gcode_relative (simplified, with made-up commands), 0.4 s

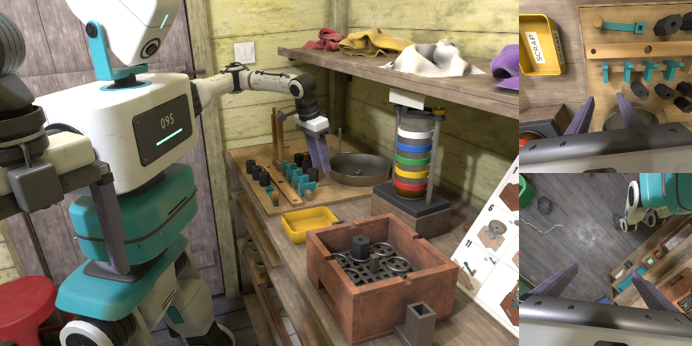R 240 -400 1137, 0 0 -100, 34 94 0, 128. L 385 438 951, 18 12 -98, -63 77 -2, 53. Base. Camera 557 -632 1403, -30 87 -40, 95 30 -7

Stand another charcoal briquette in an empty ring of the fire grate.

T2 G91 G1 X-34.7 Y70.5 Z-17.4 A0.0 B0.5 C-9.0 S52.9
